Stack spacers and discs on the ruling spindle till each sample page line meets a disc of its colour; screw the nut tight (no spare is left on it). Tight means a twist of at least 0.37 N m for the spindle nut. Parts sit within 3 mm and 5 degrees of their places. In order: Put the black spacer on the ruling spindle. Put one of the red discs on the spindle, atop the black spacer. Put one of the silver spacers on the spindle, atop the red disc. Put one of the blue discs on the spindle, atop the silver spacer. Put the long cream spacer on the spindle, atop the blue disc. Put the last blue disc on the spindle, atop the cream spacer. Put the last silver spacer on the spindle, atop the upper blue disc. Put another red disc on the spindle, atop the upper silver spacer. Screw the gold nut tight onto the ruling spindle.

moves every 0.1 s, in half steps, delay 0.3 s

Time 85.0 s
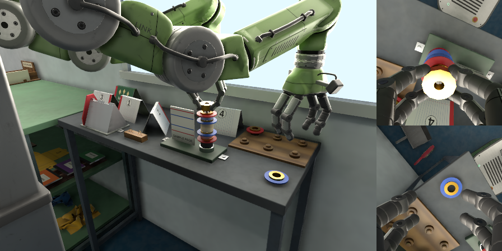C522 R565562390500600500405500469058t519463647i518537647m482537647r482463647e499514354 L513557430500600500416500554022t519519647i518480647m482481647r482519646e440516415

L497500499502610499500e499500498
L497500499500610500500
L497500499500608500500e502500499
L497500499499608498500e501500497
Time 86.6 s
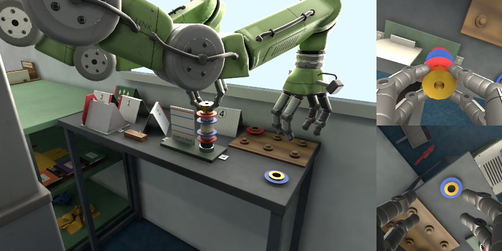C522 R565562390500600500405500469058t519463647i518537647m482537647r482463647e499513354 L513557429500600500586500450022t519519647i518480647m482481647r482519646e442522415

Lt500502500i500498500m500498500r500502500
Lt499506500i500494500m500494500r500506500
Lt499509500i500491500m500491500r500508500
Lt499507500i500494500m500492500r500506501
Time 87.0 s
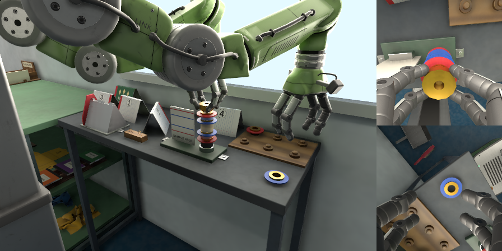C522 R565562390500600500405500469058t519463647i518537647m482537647r482463647e499513354 L513557429500600500573500432027t519521647i518478647m482479647r482521646e442523415

L498498501t500503500i500498500m500496500
Lt500499500m500500499
Lm500501500
L496498501m500501500
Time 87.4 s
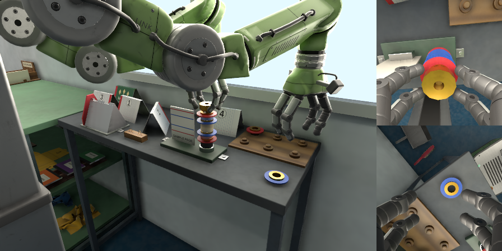C522 R565562390500600500405500469058t519463647i518537647m482537647r482463647e499513354 L513557429500600500573500432042t518529647i518471647m482471647r482528647e442523416

Lr500499499
hold
L497500499500480500500
L497500499500448500500
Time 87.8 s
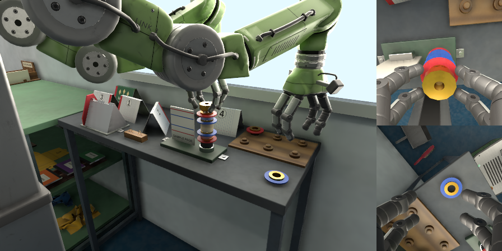C522 R565562390500600500405500469058t519463647i518537647m482537647r482463647e499513354 L513557430500600500573500432040t518528647i518471647m482472647r482528647e442523416

L497498499500420500500
L497498499500402500500
L497498499500396500500
L497500499500396500500
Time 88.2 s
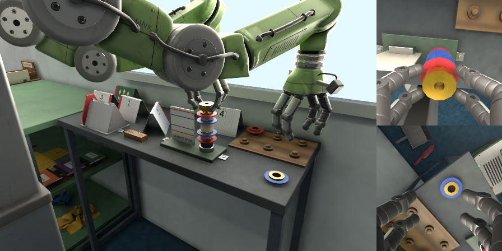C522 R565562390500600500405500469058t519463647i518537647m482537647r482463647e499513354 L513557430500600500595500469040t518528647i518471647m482472647r482528646e441521415

L497498499500394500500
L497498499500394500500
L497498499500396500500
L497500499500396500500
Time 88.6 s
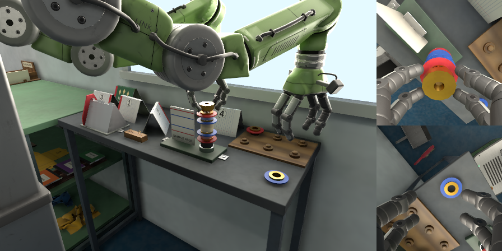C522 R565562390500600500405500469058t519463647i518537647m482537647r482463647e499513354 L513557430500600500593500537040t518528647i518471647m482472647r482528646e440517415

L497500499500394500500
L497498499500394500500
L497498499500396500500
L497498499500396500500
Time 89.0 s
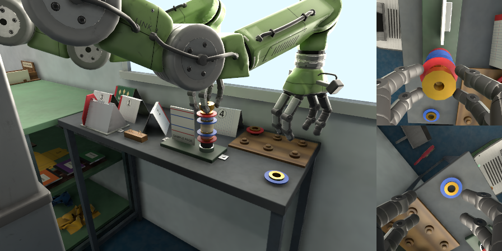C522 R565562390500600500405500469058t519463647i518537647m482537647r482463647e499513354 L513557430500600500531500595040t518528647i518471647m482472647r482528646e439513415

L497500499500394500500
L497498499500394500500
L497498499500394500500
L497498499500394500500
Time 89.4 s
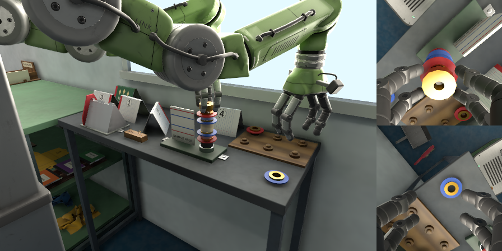C522 R565562390500600500405500469058t519463647i518537647m482537647r482463647e499513354 L513557430500600500463500593040t518528647i518471647m482472647r482528646e438509415

L497498499500394500500
L497500499500396500500e497490499
L497500499500396500500e500500500
L497498499500394500500
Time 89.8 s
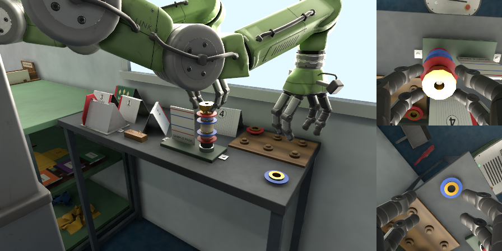C522 R565562390500600500405500469058t519463647i518537647m482537647r482463647e499513354 L513557429500600500408500540040t518528647i518471647m482472647r482528646e438504415

L497498499500394500500e498498501
L497498499500396500500
L497498499500394500500
L497498499500394500500
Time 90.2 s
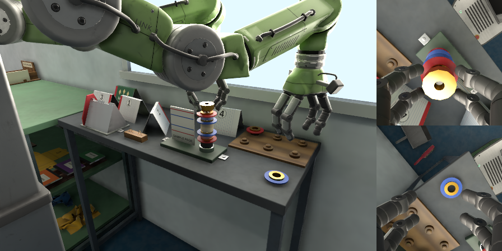C522 R565562390500600500405500469058t519463647i518537647m482537647r482463647e499513354 L513557429500600500407500464040t518528647i518471647m482472647r482528646e437503415

L496500501500394500500
L497498499500396500500
L497498499502396499500
L497498499502394499500
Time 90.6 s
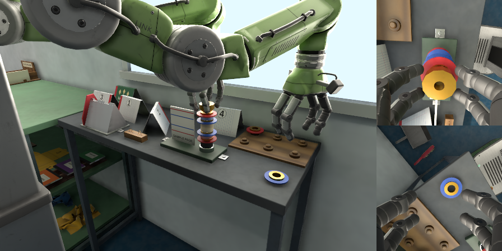C522 R565562390500600500405500469058t519463647i518537647m482537647r482463647e499513354 L513557429500600499460499408040t518528647i518471647m482472647r482528646e437499415

L497500499500406500500t500494500i500506500m500505500r500496501
L498498501500428500500
L497498499500454500500t500494500i500506500m500505500r500496500
L497498499500478500500t500494500i500506500m500505500r500494500
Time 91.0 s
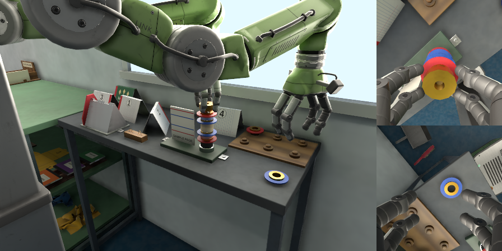C522 R565562390500600500405500469058t519463647i518537647m482537647r482463647e499513354 L513557429500600500539500408035t518525647i518474647m482474647r482526647e437497415

Lt500499500i500506500m500505500r500494500
Lt500499499i500501500m500501500
Lt500492497i500508497m500508497r500493497
L497500499500520500500t500483494i500520492m500520492r500481492
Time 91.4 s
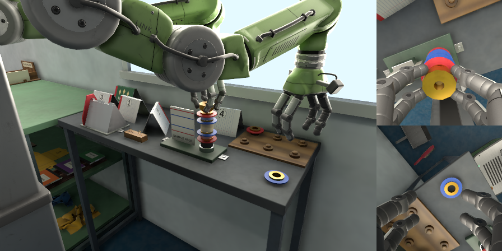C522 R565562390500600500405500469058t519463647i518537647m482537647r482463647e499513354 L513557429500600500553500415029t518523648i518478648m482477647r482522648e437497415

L497500499500556500500t500480493i500525489m500525490r500476490
L497498499499586498500m500523491
L496498501499602498500
L496498501500608500500t499480492i500527488m500526489r500475489
L497498499502610499500t499478491i500530486m500529487r500472487
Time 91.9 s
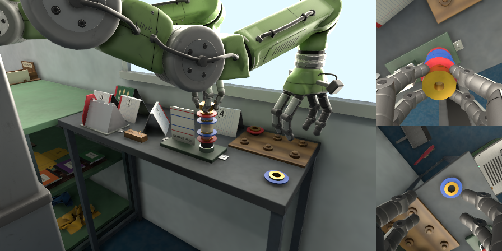C522 R565562390500600500405500469058t519463647i518537647m482537647r482463647e499513354 L513557429500600500519500402025t519520647i518479647m482479646r482520646e437499415

L497498499502610499500t499476489i500533484m500532485r500469485
L497498499500612500500
L498498501500612500500
L498498501499610498500
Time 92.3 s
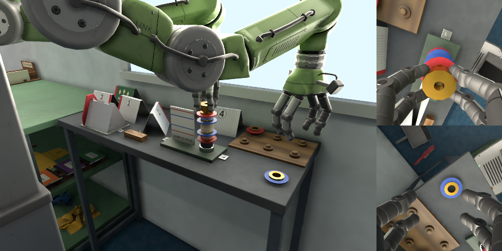C522 R565562390500600500405500469058t519463647i518537647m482537647r482463647e499513354 L513557429500600500451500413024t519520647i518480646m482479646r482520646e437502414

L498498501499610498500
L498498501500610500500
L497498499500612500500
L497498499500612500500
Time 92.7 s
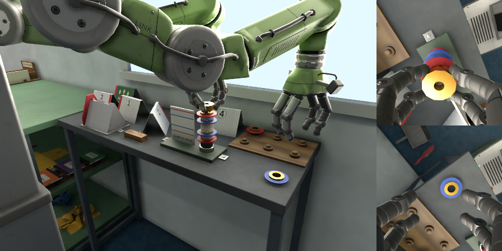C522 R565562390500600500405500469058t519463647i518537647m482537647r482463647e499513354 L513558429501600500403500477024t519520646i518480646m482479646r482520646e437505415

L497498499500610500500
L497498499502610499500
L497498499501612497500
L497498499500612500500
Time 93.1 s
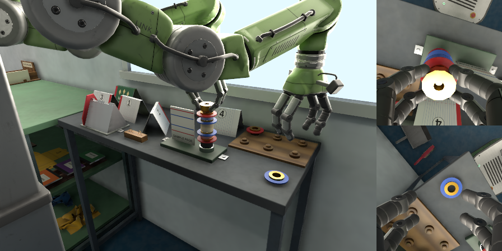C522 R565562390500600500405500469058t519463647i518537647m482537647r482463647e499513354 L513558429500600500423500564024t519520646i518480646m482479646r482520646e438509415

L497498499500610500500
L497498499500610500500
L497498499500610500500
L497498499500610500500
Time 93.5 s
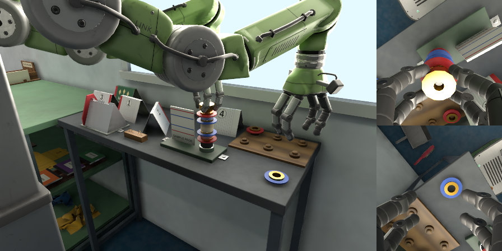C522 R565562390500600500405500469058t519463647i518537647m482537647r482463647e499513354 L513558430500600500485500599024t519519646i518480646m482479646r482520646e439512415

L497498499500612500500
L497498499499612498500
L497498499499610498500
L497498499502610499500e502504499
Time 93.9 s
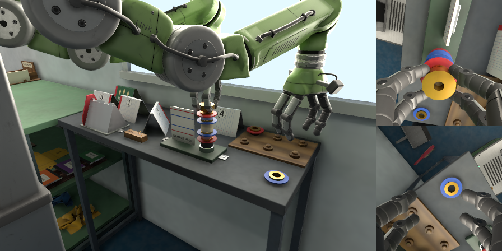C522 R565562390500600500405500469058t519463647i518537647m482537647r482463647e499513354 L513558430500600500562500579024t519519646i518480646m482479646r482520646e440516415

L497498499502610499500
L497498499500610500500
L496498501500600500500t500488496i500518494m500517494r500484494
L496498501499578498500t500499500i500501500m500501500r500499500
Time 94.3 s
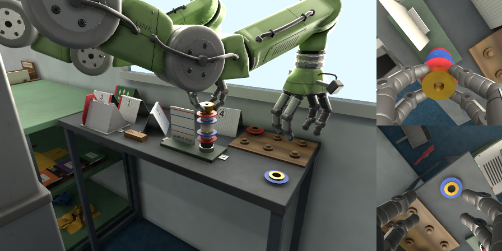C522 R565562390500600500405500469058t519463647i518537647m482537647r482463647e499513354 L513558429500600500600500508024t519519646i518480646m482479646r482520646e440518415

L496498501499548498500t500501500i500499500m500499500r500501500
L497498499500520500500t500501500i500499500m500499500r500501500
Lt500501500i500499500m500498500r500501500
Lt500502500i500498500m500498500r500501500
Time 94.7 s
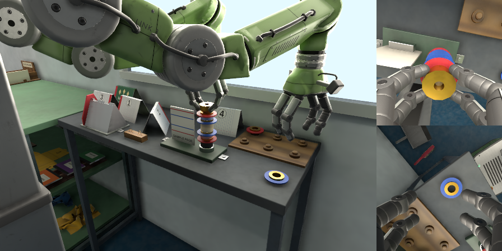C522 R565562390500600500405500469058t519463647i518537647m482537647r482463647e499513354 L513558429500600500584499446026t519521647i518478647m482478647r482521647e441520415

Lt499507500i500494500m500494500r500506500
Lr500507500
Lm500497500r500504500
Lt500501500i500499500
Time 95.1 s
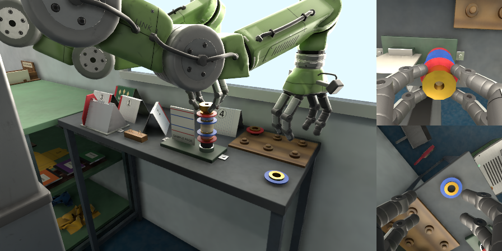C522 R565562390500600500405500469058t519463647i518537647m482537647r482463647e499513354 L513558429500600500582500442033t519524647i518475647m482475647r482524647e441520415

L496498501500482500500
L496498501500448500500
L497500499500420500500
L497500499500404500500
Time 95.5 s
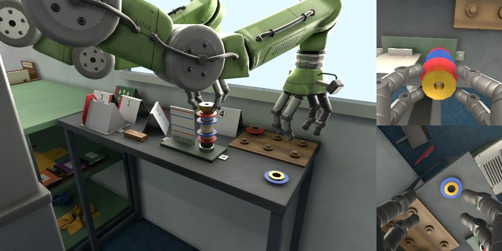C522 R565562390500600500405500469058t519463647i518537647m482537647r482463647e499513354 L513558429500600500582500443041t519529647i518471647m482472647r482529647e441520415

L497498499500396500500
L497498499500394500500
L497498499500396500500
L497500499500396500500
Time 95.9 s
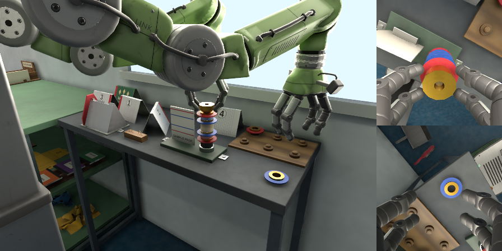C522 R565562390500600500405500469058t519463647i518537647m482537647r482463647e499513354 L513558429500600500599500511041t519529647i518472647m482472647r482529647e440516415

L497500499500394500500
L497498499500394500500
L497498499500394500500
L497498499500394500500
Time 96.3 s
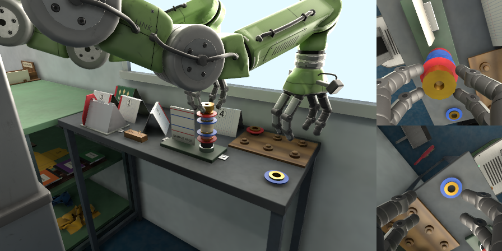C522 R565562390500600500405500469058t519463647i518537647m482537647r482463647e499513354 L513558429500600500563500578041t519529647i518472647m482472647r482529647e439512415

L497498499500396500500
L497500499500396500500
L498500501500394500500
L498498501500394500500
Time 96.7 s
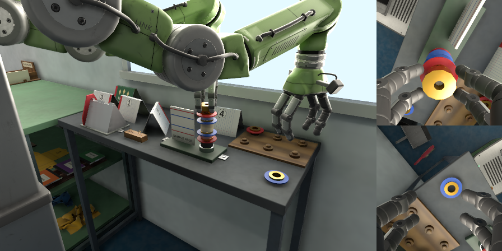C522 R565562390500600500405500469058t519463647i518537647m482537647r482463647e499513354 L513558429500600500499500600041t519529647i518472647m482472647r482529647e438508415

L497498499500394500500e500494500
L497498499500394500500
L497498499500394500500e500498500
L497498499499394498500e500502500
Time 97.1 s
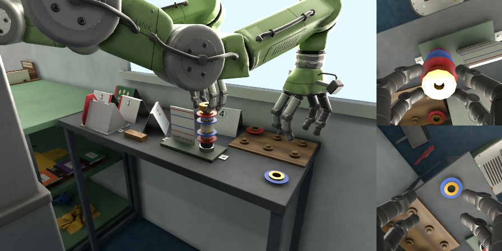C522 R565562390500600500405500469058t519463647i518537647m482537647r482463647e499513354 L513558430500600500422500562041t519529647i518472647m482472647r482529647e437505415

Re501500502 L497500499499396498500e500508500
L496498501500394500500
L496498501500394500500
L497498499500394500500
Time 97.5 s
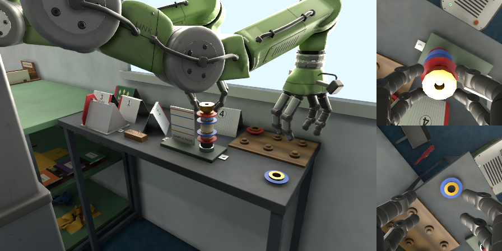C522 R565562390500600500405500469058t519463647i518537647m482537647r482463647e499513354 L513558429501600500401501489041t519529647i518472647m482472647r482529647e437505415

L497500499500394500500
L497498499500396500500
L497498499500396500500
L497498499500394500500
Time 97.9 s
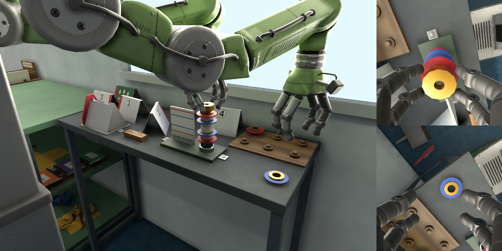C522 R565562390500600500405500469058t519463647i518537647m482537647r482463647e499513354 L513558430500600500430500428041t519529647i518472647m482472647r482529647e437501415

L497500499500394500500
L497500499500394500500
L497498499500406500500t500494500i500506500m500505500r500495500
L497498499500428500500
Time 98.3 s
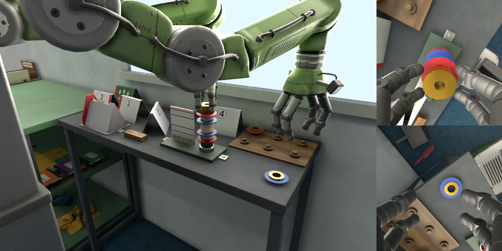C522 R565562390500600500405500469058t519463647i518537647m482537647r482463647e499513354 L513558430500600500501500400041t519529647i518472647m482472647r482529647e437498415

L497498499500454500500t500494500i500506500m500505500r500495500
L497498499500478500500t500494500i500506500m500505500r500495500
Lt500494500i500506500m500505500r500495500
Lt500499500i500502500m500505500r500495500
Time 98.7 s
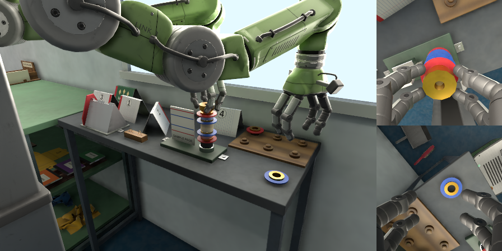C522 R565562390500600500405500469058t519463647i518537647m482537647r482463647e499513354 L513558430500600500559500419031t519523647i518476647m482476647r482525647e437498415

Lt500497499i500503499m500501500r500498500
L497500499502520499500t500488496i500516494m500514495r500486495
L497500499501554497500t500481492i500526489m500523490r500476490
L497500499499582498500i500525489m500523490r500476490
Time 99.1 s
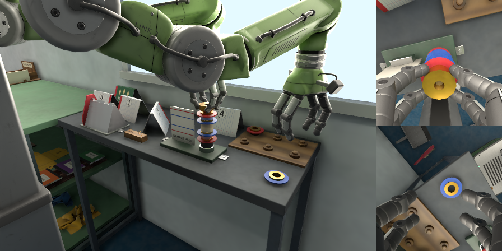C522 R565562390500600500405500469058t519463647i518537647m482537647r482463647e499513354 L513557429500600500564500423026t519521648i518478648m482479647r482522647e437498415

L497498499500598500500r500478491
L497498499500604500500t499482492i500526488m500524489r500475489
L497498499500606500500t499480491i500529486m500527487r500473487
L497498499500606500500t499478490i500532484m500530485r500470485
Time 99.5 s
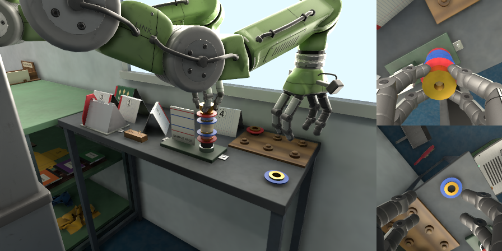C522 R565562390500600500405500469058t519463647i518537647m482537647r482463647e499513354 L513558429500600500515500401020t519517646i518481646m482481646r482519646e437500415

L497498499500606500500
L497498499499606498500
L497498499499606498500
L497498499500606500500
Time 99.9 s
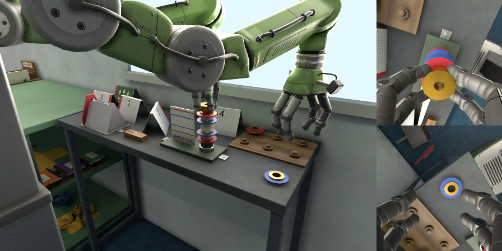C522 R565562390500600500405500469058t519463647i518537647m482537647r482463647e499513354 L513558429500600500441500419019t519517646i518482646m482482646r482518646e437503415

L497498499502606499500
L497498499502606499500
L497498499500606500500
L497498499500606500500
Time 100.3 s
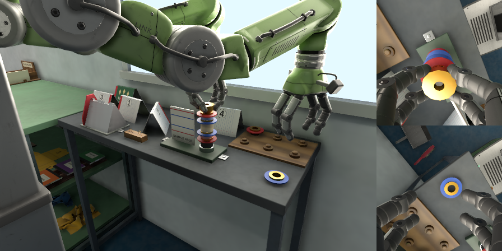C522 R565562390500600500405500469058t519463647i518537647m482537647r482463647e499513354 L513558429500600500401500485019t519517646i518482646m482482646r482518646e438507415

L497498499500606500500
L497498499500606500500
L497498499500606500500
L497498499499606498500
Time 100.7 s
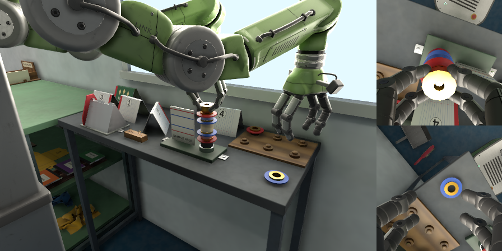C522 R565562390500600500405500469058t519463647i518537647m482537647r482463647e499513354 L513558429500600500420500560019t519517646i518482646m482482646r482518646e438510415

L497496499499606498500
L497496499502606499500
L497498499502606499500
L497498499499606498500
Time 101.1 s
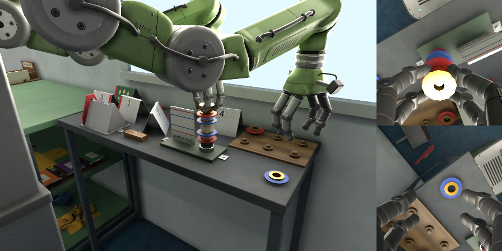C522 R565562390500600500405500469058t519463647i518537647m482537647r482463647e499513354 L513558429500600499486501599019t520517646i518482646m482482646r482518646e439513415

L497498499499606498500
L497498499500606500500
L497498499500606500500e504506499
L497498499500606500500e502500499
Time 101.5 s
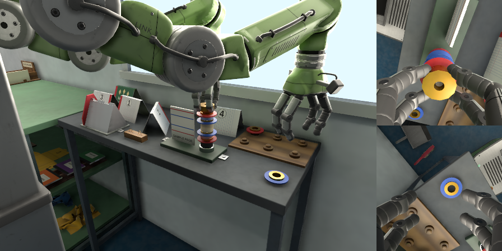C522 R565562390500600500405500469058t519463647i518537647m482537647r482463647e499513354 L513558429500600499552500585019t520517646i518482646m482482646r482518646e440517415

L497496499499606498500
L497496499499606498500e502502499
L497498499499606498500
L497498499500594500500t499489496i501517494m501516494r501484494
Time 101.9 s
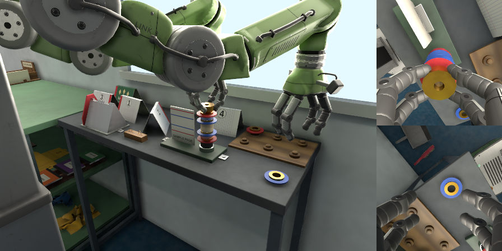C522 R565562390500600500405499469058t519463647i518537647m482537647r482463647e499513354 L513558429500600500597500524019t520517646i518482646m482482646r482518646e440518415

L497496499500574500500t500501500i500501500m500501500r500499500
L497498499500548500500i500499500m500499500r500501500
Lt500501500i500499500m500499500r500501500
L497498499499504498500t500502499i500499499m500499499r500501499
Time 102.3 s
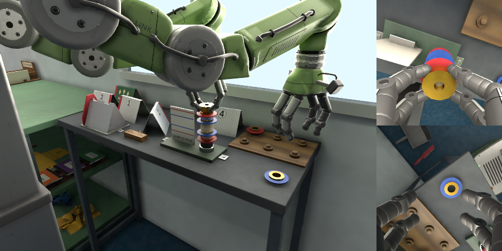C522 R565562390500600500405500469058t519463647i518537647m482537647r482463647e499513354 L513558429500600500588500453020t520518646i518481646m482481646r482519646e441519415

Lt500502500i500498500m500498500r500502500
L496498501500500500500t499509500i500493500m500492500r500508500
Li500492500m500490500r500509500
L497500499r500506500
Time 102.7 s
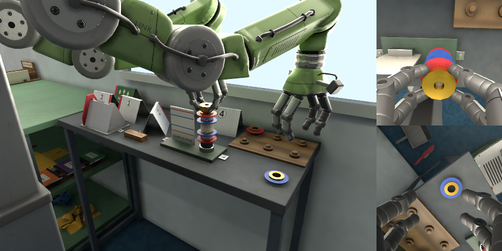C522 R565562390500600500405500469058t519463647i518537647m482537647r482463647e499513354 L513558429500600499580499441025t520520646i518479647m482479646r482521646e441520415

Li500498500m500498500r500501500
L497498499500480500500
L497498499500448500500
L497500499500420500500
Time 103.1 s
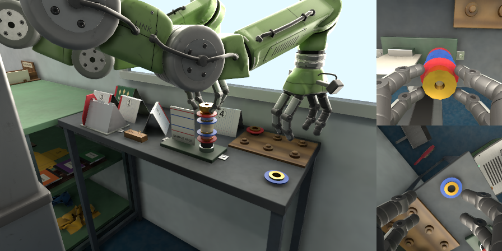C522 R565562390500600500405500469058t519463647i518537647m482537647r482463647e499513354 L513558429500600500580500441041t519528646i518471647m482470646r482529646e441520415

L497500499500402500500
L496498501500396500500
L497498499500394500500
L497498499500394500500
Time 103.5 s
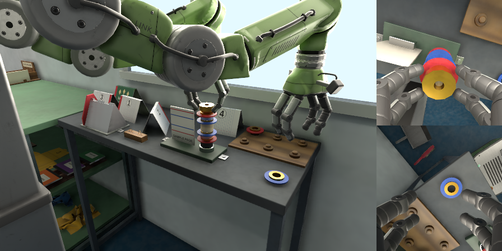C522 R565562390500600500405500469058t519463647i518537647m482537647r482463647e499513354 L513558429500600499598500480041t519528646i518472647m482471646r482528646e440517415

L497498499500394500500
L497500499500394500500
L497500499500394500500
L497498499500394500500
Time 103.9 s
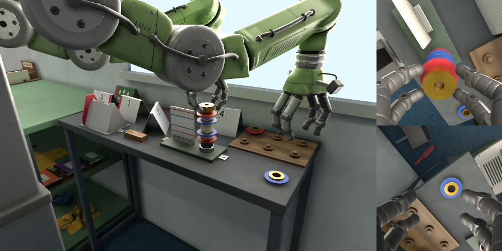C522 R565562390500600500405500469058t519463647i518537647m482537647r482463647e499513354 L513558429500600500583500556041t519528646i518472647m482471646r482528646e439513415

L497498499500394500500
L497498499500394500500
L497498499500394500500e500490500
L497498499500394500500
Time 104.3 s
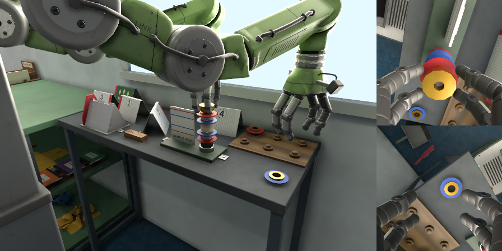C522 R565562390500600500405500469058t519463647i518537647m482537647r482463647e499513354 L513558430500600500518500598041t519528646i518472647m482471646r482528646e438509415

L497500499500394500500
L497498499500394500500e501492502
L497498499500394500500
L498498501499394498500e501498502
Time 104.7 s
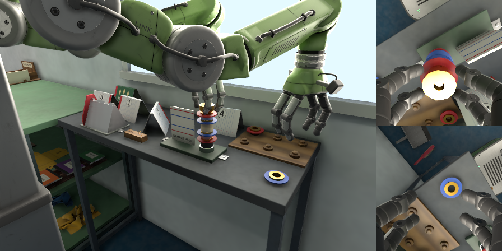C522 R565562390500600500405500469058t519463647i518537647m482537647r482463647e499513354 L513558430500600500443500582041t519528646i518472647m482471646r482528646e437506415

L498498501499394498500e501502502
L497500499500394500500e503502501
L497498499500394500500e503498501
L497498499500394500500e501498502
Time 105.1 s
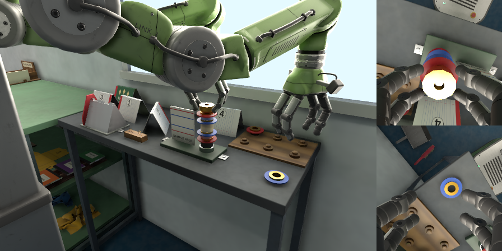C522 R565562390500600500405500469058t519463647i518537647m482537647r482463647e499514354 L513558430501600500402501518041t519528646i518472647m482471646r482528646e437505415

L497498499500394500500e501504502
L497500499500394500500
L497500499500394500500
L497498499500394500500
